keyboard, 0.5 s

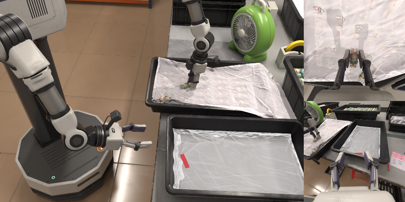R -26 717 558, 90 34 26, 28 0 -96, 56. L 176 840 949, -13 99 -4, 28 0 -96, 25. Camera 890, 0 71 71, 100 0 0

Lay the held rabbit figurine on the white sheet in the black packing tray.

R> d1 L> a1 z23
